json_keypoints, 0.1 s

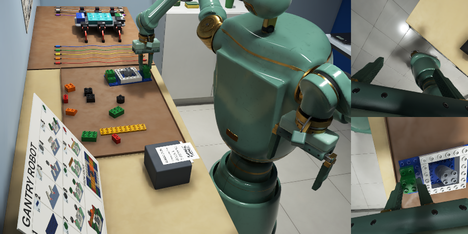R 205 -526 873, 0 1 -100, 98 -18 0, 31. L 360 356 1058, 0 0 -100, 9 -100 0, 110. Base. Camera 943 635 1563, -52 -64 -57, -81 58 9
{"right": {"points": [204.5, -527.4, 992.6, 179.7, -521.7, 872.6, 229.4, -531.0, 872.6]}, "left": {"points": [359.3, 355.7, 1177.7, 365.6, 291.2, 1057.6, 353.5, 420.7, 1057.9]}, "base": [0.0, 0.0, 0.000]}

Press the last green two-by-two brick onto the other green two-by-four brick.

{"right": {"points": [204.7, -527.4, 983.3, 195.0, -524.5, 863.4, 214.6, -528.2, 863.3]}, "left": {"points": [359.5, 355.2, 1177.7, 365.7, 290.8, 1057.6, 353.6, 420.2, 1057.9]}}
